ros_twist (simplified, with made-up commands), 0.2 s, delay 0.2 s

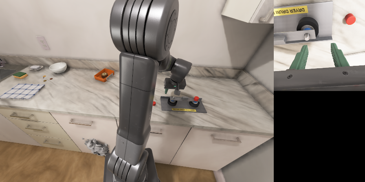R 416 -299 125, 32 -7 -95, 21 98 0, 48. Base. Camera -86 -13 600, 75 -10 -66, -13 -99 0

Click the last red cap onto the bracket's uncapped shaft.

twist: {linear: {x: 0.030, y: 0.176, z: -0.138}, angular: {x: 0.00, y: 0.00, z: 0.00}}
gripper: {position: 0.048}
cmd_vel: {linear: {x: 0.000, y: 0.000}, angular: {z: 0.00}}
